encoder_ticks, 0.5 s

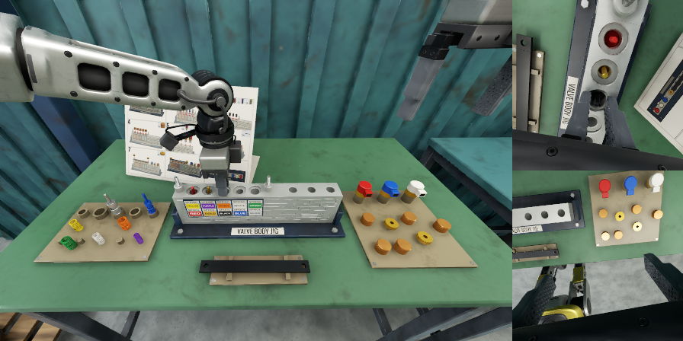R joints -20 122 48 105 -54 103 -142, 350 -307 333, 0 0 -100, 0 -100 0, 110. L joints 113 11 -118 86 -64 70 -32, 456 19 123, 0 0 -100, 99 -12 0, 19. Torso joints 437. Base. Head -8 40. Camera 124 -11 440, 76 -10 -64, -13 -99 0
1818,3437,2596,3244,1436,3217,433,110,3338,2171,708,3032,1317,2849,1688,19,437,0,0,2048,1960,2502

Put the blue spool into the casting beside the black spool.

1818,3437,2596,3244,1436,3217,433,110,3357,2181,722,3032,1331,2874,1679,30,438,0,0,2048,1960,2502
